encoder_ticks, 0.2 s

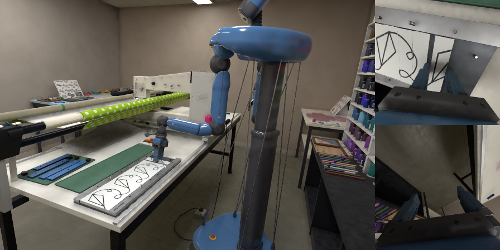R joints 50 1 132 0 -108 31, 335 -520 1064, 27 -32 -91, 96 20 22, 94. L joints 53 -8 109 -13 -95 155, 238 506 884, -12 21 -97, 47 -85 -24, 42. Torso joints 777. Base. Camera -846 1156 1422, 76 -60 -25, -61 -79 5
2617,2059,3546,2047,824,2397,94,2649,1960,3285,1901,963,3807,42,777,0,0,2048

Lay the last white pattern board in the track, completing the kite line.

2617,2059,3545,2048,824,2397,94,2663,1964,3281,1904,965,3794,42,777,0,0,2048
